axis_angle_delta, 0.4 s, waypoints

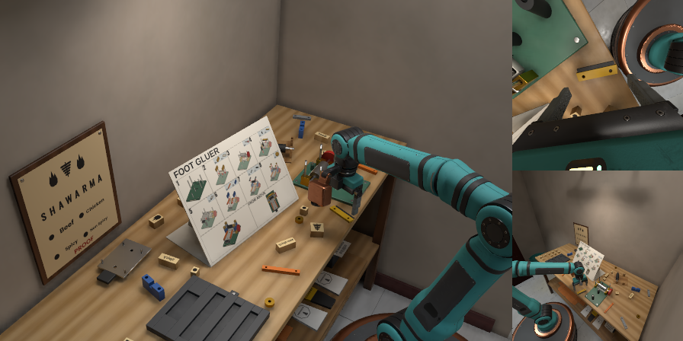R 379 -186 60, -1 -2 -100, -94 34 0, 103. Base. Camera -43 1081 1110, 41 -70 -58, -86 -51 2

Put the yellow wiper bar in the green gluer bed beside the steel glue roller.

position: 0.0 0.1 -4.6; rotation: 0.93 -0.38 -0.03 1.0
base: 0.0 0.0 0.0
